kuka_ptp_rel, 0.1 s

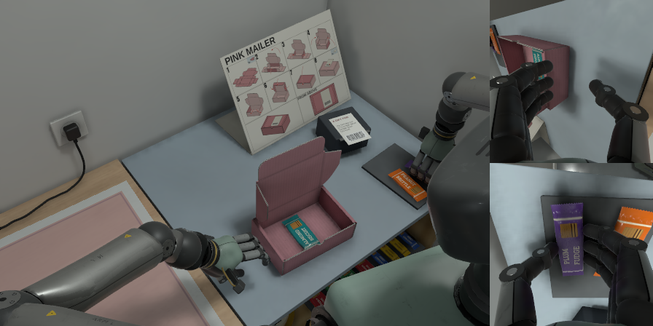R joints 88 45 -124 57 -58 18 -8, 593 -478 27, -1 2 -100, -43 90 2, 31, tips 0 -26 145, 23 23 146, 0 23 146, -23 23 147. L joints 79 59 -109 116 -31 3 58, 456 113 87, 10 -63 -77, -10 76 -64, 47, tips 0 33 145, 23 -32 147, 0 -31 147, -23 -32 147. Torso joints 779. Base. Camera -78 323 1059, 63 -23 -74, -35 -94 0

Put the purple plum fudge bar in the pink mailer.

R: PTP_REL {A1 0.37, A2 0.19, A3 0.05, A4 0.37, A5 -0.31, A6 -0.10, A7 0.02}
R: GRIP(16.2)
L: GRIP(47.9)
